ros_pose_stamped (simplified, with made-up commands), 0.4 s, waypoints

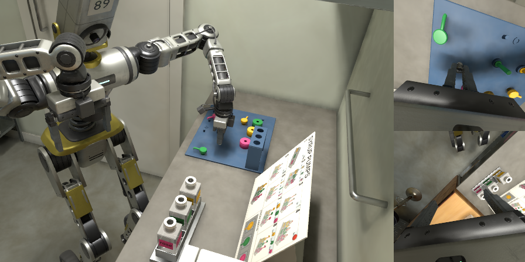R 363 -175 404, 0 0 -100, 0 100 0, 110. L 278 401 57, 0 0 -100, -54 84 0, 15. Base. Camera 1006 -432 920, -58 55 -60, 67 74 5
right_pose: {position: {x: 0.3634, y: -0.1753, z: 0.4042}, orientation: {x: 0.000, y: 1.000, z: 0.000, w: 0.000}}
right_gripper: {position: 0.1100}
left_pose: {position: {x: 0.2779, y: 0.4007, z: 0.0574}, orientation: {x: -0.281, y: 0.960, z: 0.001, w: 0.000}}
left_gripper: {position: 0.0151}
base: {forward: 0.0000, left: 0.0000, turn_left: 0.000}

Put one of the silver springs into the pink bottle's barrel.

right_pose: {position: {x: 0.3637, y: -0.1753, z: 0.4041}, orientation: {x: 0.000, y: 1.000, z: 0.000, w: 0.000}}
left_pose: {position: {x: 0.3451, y: 0.2787, z: 0.1228}, orientation: {x: -0.274, y: 0.962, z: 0.000, w: 0.001}}
left_gripper: {position: 0.0121}
